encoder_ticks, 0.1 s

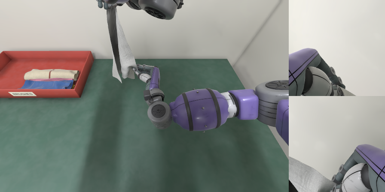R joints 84 29 -106 113 143 80 5, 522 33 210, 65 74 -13, 75 -64 15, 0, tips 14 41 125, 22 50 126, 3 47 124, -12 47 122. L joints 150 6 -126 102 59 -104 115, 570 101 409, 44 54 -72, -65 -37 -67, 0, tips 15 -48 123, 22 -54 127, 5 -45 124, -13 -47 121. Torso joints 471. Base. Head 0 54. Camera 140 0 549, 59 0 -81, 0 -100 0
3001,2383,838,3330,3674,2957,2101,0,14,41,125,22,50,126,3,47,124,-12,47,122,3750,2118,611,3207,2719,867,3360,0,15,-48,123,22,-54,127,5,-45,124,-13,-47,121,471,0,0,2048,2049,2663

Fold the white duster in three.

3043,2459,790,3338,3585,2844,2159,0,21,82,102,18,25,113,5,39,119,-12,47,122,3757,2135,619,3228,2722,886,3344,0,20,-81,102,19,-28,114,5,-36,118,-13,-48,121,471,0,0,2048,2047,2663
